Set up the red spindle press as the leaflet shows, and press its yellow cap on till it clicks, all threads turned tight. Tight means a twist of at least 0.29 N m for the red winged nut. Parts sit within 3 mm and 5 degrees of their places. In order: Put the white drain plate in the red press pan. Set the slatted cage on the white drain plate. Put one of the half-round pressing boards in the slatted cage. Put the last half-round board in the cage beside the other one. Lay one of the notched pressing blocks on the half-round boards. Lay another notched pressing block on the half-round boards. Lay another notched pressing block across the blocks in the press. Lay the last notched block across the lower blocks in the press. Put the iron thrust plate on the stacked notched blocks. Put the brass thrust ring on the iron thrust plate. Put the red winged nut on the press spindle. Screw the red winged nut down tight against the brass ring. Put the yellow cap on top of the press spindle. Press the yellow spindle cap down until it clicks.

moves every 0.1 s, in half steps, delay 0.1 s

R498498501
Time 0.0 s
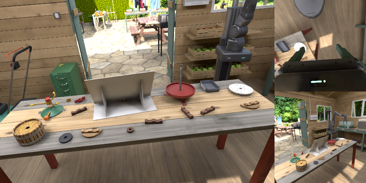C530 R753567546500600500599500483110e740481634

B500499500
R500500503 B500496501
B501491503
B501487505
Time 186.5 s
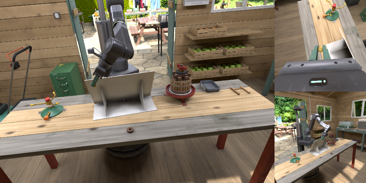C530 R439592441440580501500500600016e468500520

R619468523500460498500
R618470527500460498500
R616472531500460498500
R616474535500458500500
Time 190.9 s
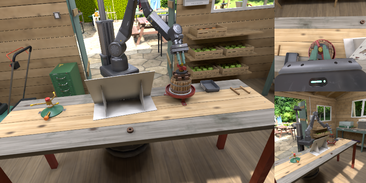C530 R565600505511580441402501482025e499490568

R496498500504500502500
R496498502514500503500
R498498502526500504500
R496498502532500506500
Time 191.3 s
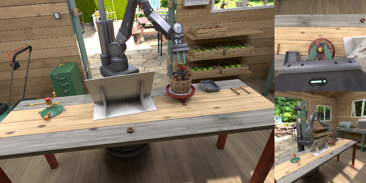C530 R565600505510586450402500482024e499490568

R496496504534500507500
R498496504534500507500
R498496504534500507500
R498496504534500507500
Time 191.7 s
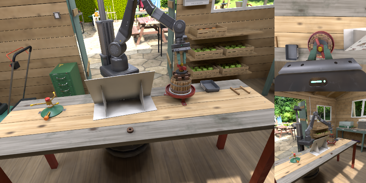C530 R565600506505596473402500482024e499491564

R498496506534500507500
R496496506534500505500
R496494504530500504500
R498494502518500503500
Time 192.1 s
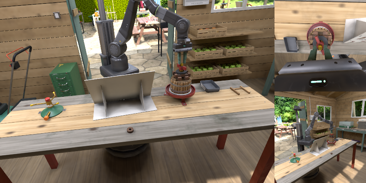C530 R564599507501600497402500482024e502493558

hold
hold
R496498502500500500500
hold
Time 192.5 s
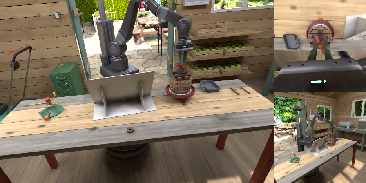C530 R564599507500600500402500482024e502494558

R498494502
R498490502500500500476
hold
hold
hold
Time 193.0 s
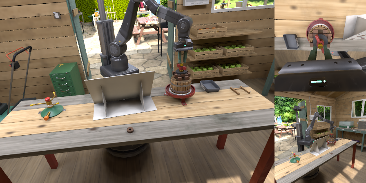C530 R565598507500600500402500482013e502494558

hold
R496504502
R496510502
R498514500
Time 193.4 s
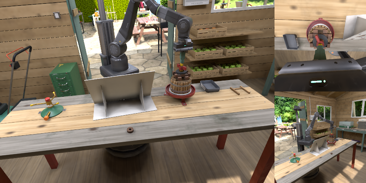C530 R564599507500600500402500482000e502494558

R498516500
R498522500
R498528500
R498528500
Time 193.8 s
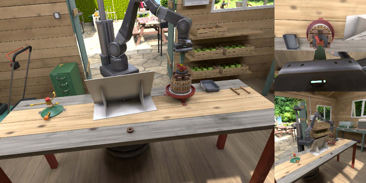C530 R564599507501600500402501482000e502494558

R498530500
hold
hold
R498510500
R498492500502500502524
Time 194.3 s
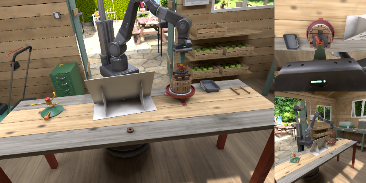C530 R564599507501600500402501482000e502494557

R498490500
hold
R496496502
hold
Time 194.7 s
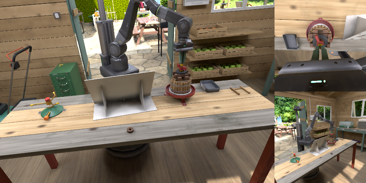C530 R564598507500600501402500482024e502494558

hold
R498500500
R498512500
R498522502
R498516502
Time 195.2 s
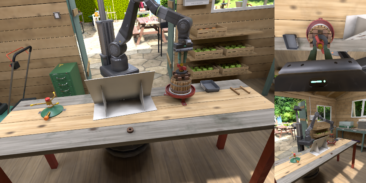C530 R564600507500600501402500482024e503495557

hold
hold
R496498502500500500476
hold
R498498500
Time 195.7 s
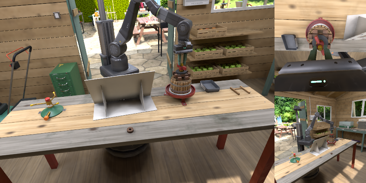C530 R564602507500600501402500482024e503495557

hold
hold
hold
hold
R496496502
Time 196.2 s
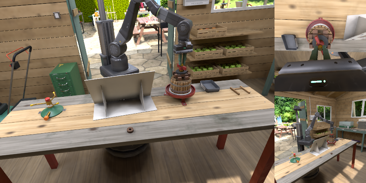C530 R565601507500600501402500481016e503495557

R496494502
hold
hold
R496496502
R496498502500500500518
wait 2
R496498502500500500500
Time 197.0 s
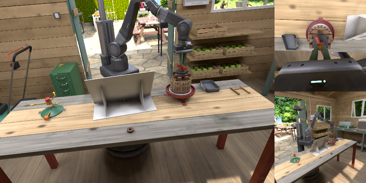C530 R564601507500600500402500481030e503495557

hold
hold
R498496500500500500526
R498478500
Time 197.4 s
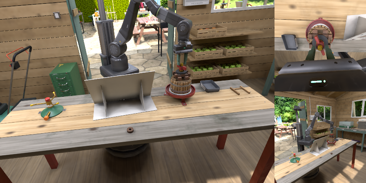C530 R564601507500600500402500481055e503495557

R496454502500500500525
R489432507
R481420513
R468420520
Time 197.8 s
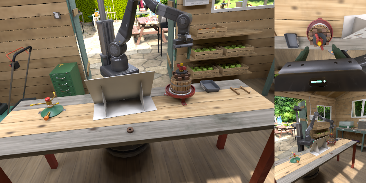C530 R563588508500600500402500481080e497490561

R460428525
R460444527
R466460524
R479480514500500500500
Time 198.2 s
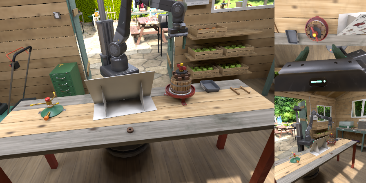C530 R556576513500600500402500481080e488486565

R492494503
hold
hold
hold
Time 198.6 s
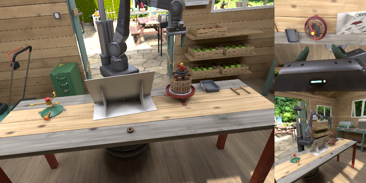C530 R554575514500600500402500482080e485484567

hold
hold
hold
hold
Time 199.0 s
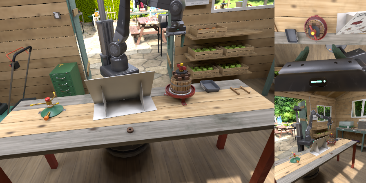C530 R554575514500600500402500482080e485484567

hold
hold
hold
hold
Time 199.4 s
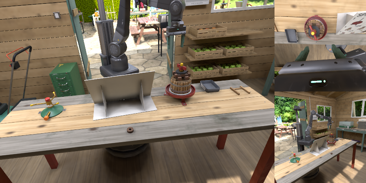C530 R554575514500600500402500481080e485484567

done
